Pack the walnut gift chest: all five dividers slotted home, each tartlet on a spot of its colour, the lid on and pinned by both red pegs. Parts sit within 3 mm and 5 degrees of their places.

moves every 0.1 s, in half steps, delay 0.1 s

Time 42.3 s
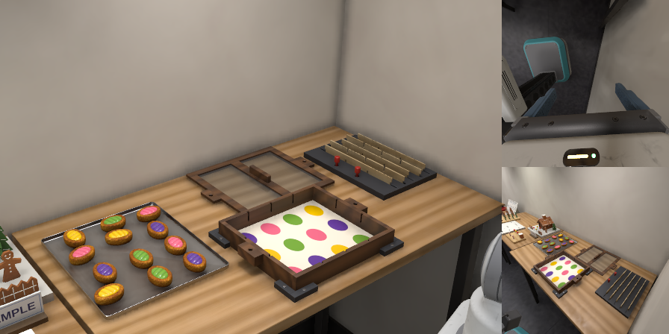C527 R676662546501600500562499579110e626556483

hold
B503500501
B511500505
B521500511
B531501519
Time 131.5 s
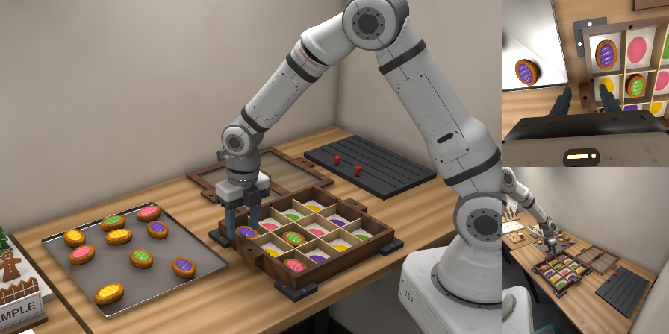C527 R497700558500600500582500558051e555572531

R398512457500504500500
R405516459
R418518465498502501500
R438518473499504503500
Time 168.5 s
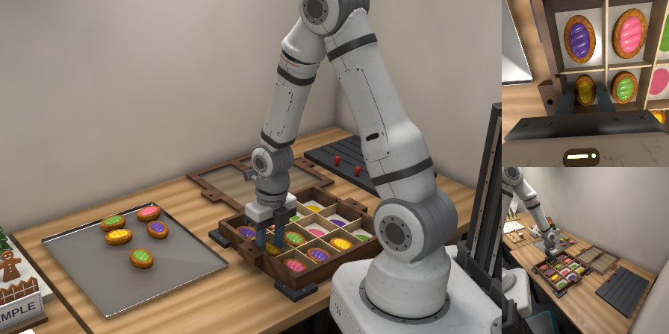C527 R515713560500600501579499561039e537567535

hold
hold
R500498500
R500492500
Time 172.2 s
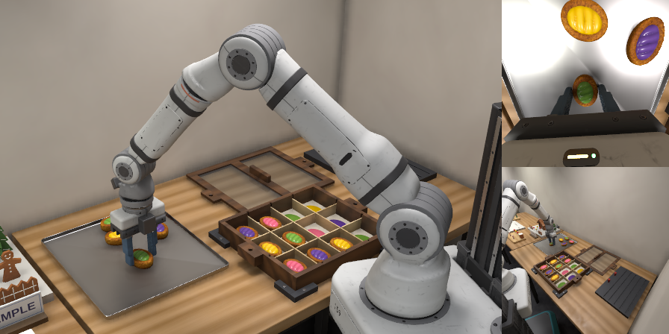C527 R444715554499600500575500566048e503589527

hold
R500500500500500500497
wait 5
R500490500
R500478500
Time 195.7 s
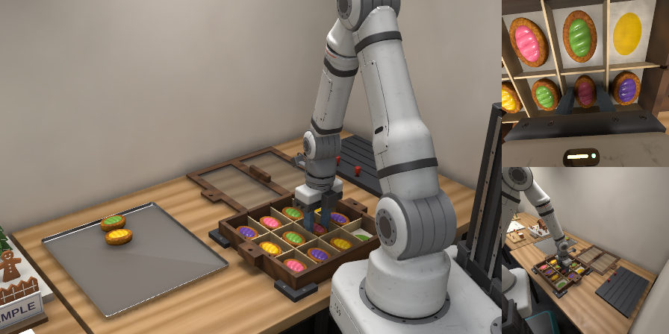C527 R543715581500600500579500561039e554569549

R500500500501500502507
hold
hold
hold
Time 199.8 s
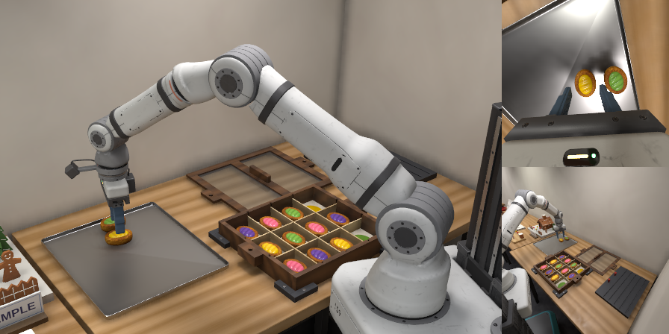C527 R428707575500600500466500594051e498601536

R498526501500502500497
R500522500
R500516500
R500508500500500500497
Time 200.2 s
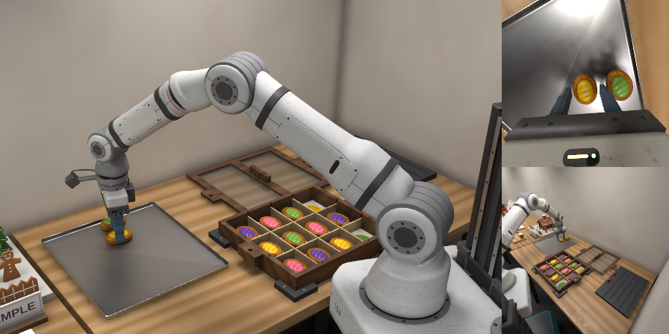C527 R427713575500600500467500594048e496604537

R500502500
R500500500500500500497
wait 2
R500500500500500500497
hold
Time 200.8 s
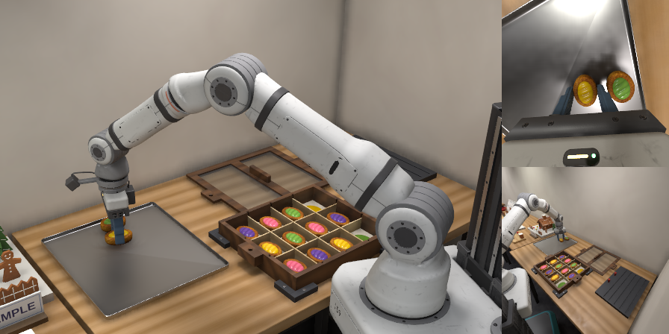C527 R427714575500600500467500594043e496605537

hold
R500490500500500500497
R500478500
R500464500
R504454501
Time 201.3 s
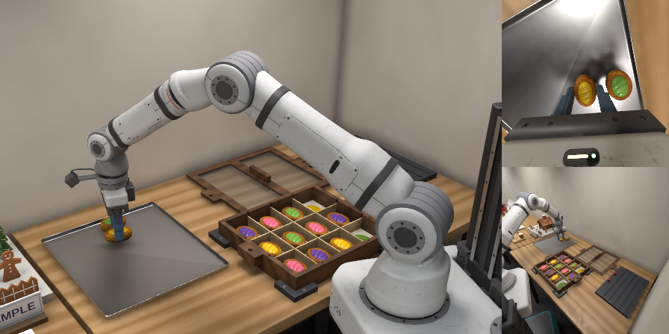C527 R427711575500600500467500594041e496604537

R526450508500508500497
R552454516500516500500
R578462524500524500500
R592472527500528500500
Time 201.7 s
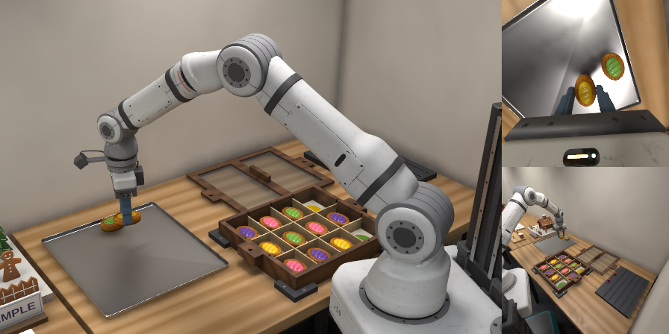C527 R435701578500600501475499597039e502595536

R600480531500528500500
R600486531500528500500
R600490531499530498500
R599492529499530498500
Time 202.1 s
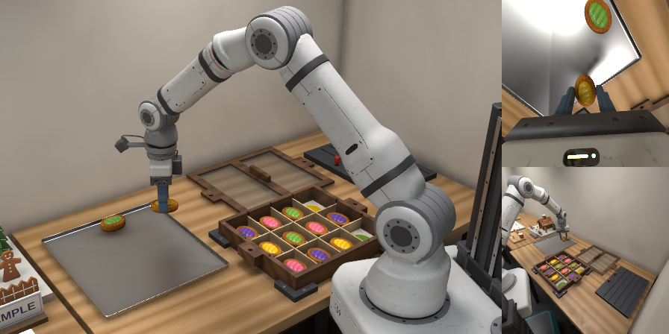C527 R456697584499600501497499600039e514583538

R602494530500530500500
R602494530500530500500
R602496530499528498500
R600498531499528498500
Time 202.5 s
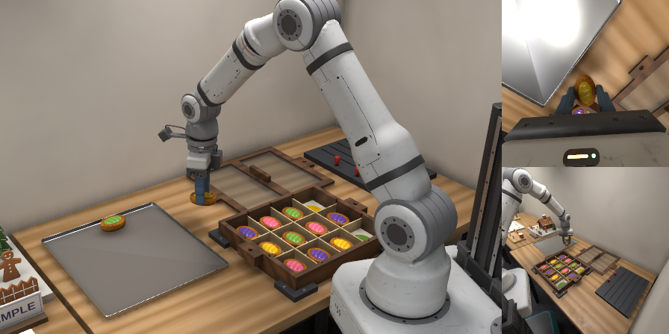C527 R479696590499600500520500598039e526576540

R600498531500530500500
R602500530500530500500
R602500530500528500500
R600502531501528497500
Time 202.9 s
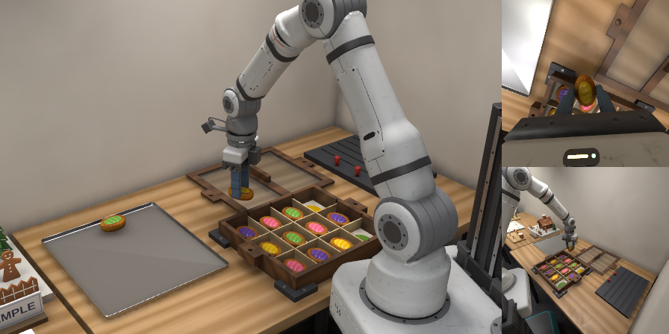C527 R501696597499600500541500591039e538571543

R600504531501530497500
R600506531500530500500
R600506531500530500500
R599508529500528500500
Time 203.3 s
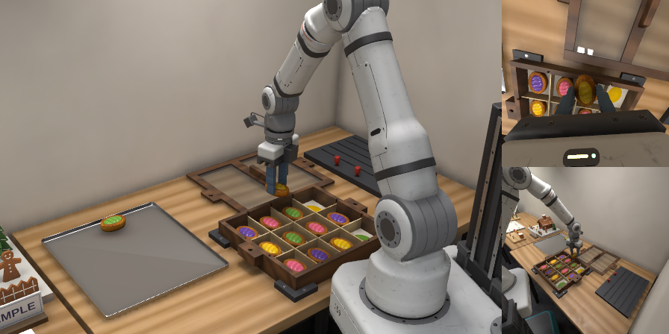C527 R523697603499600500560500580039e548569546

R590510526499528498500
R578512524499528498500
R555512517502524499500
R533510510502516499500
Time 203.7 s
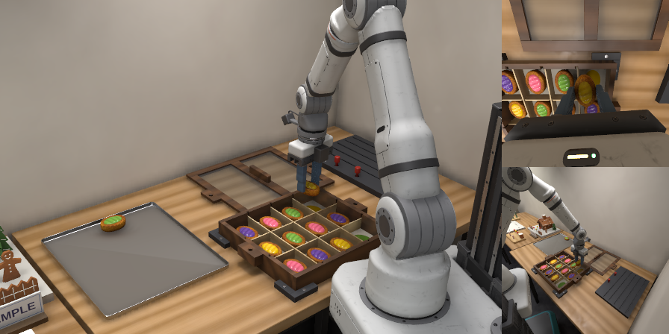C527 R542699608499600500576500566039e557569550

R514504504499508498500
hold
R500500500
R500500500502500499500
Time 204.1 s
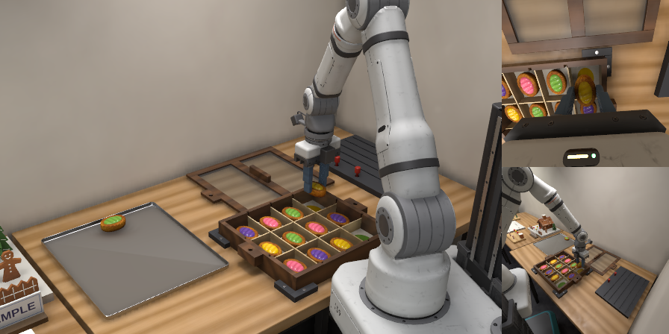C527 R544700609500600500579500561039e559570551

hold
hold
R499514503
R499528504
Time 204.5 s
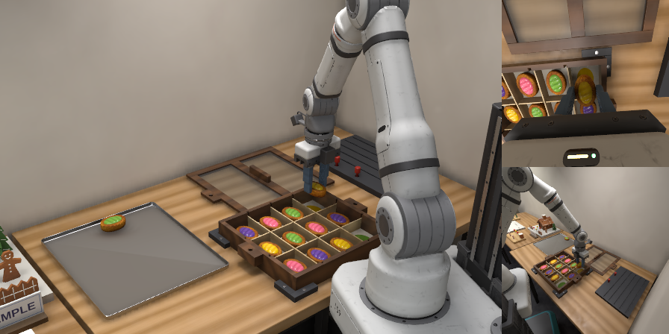C527 R544700609500600501579499561039e559570551

R499538504
R501538502
R500536500
R500530500
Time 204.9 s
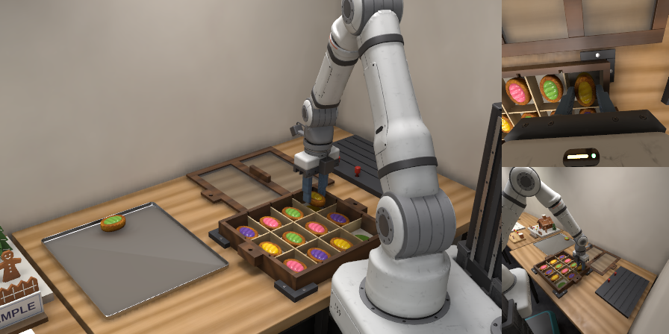C527 R544709610500600501579499561039e558574556

R500522500
R500514500
R500508500
R500502500
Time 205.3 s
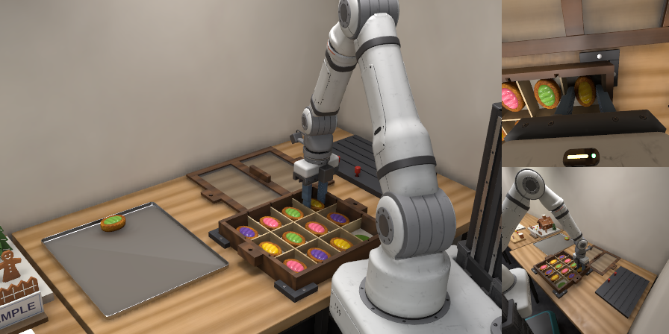C527 R544713610500600501579499561039e557576559

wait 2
R499500498
R501500497500500500507
R501500497
hold
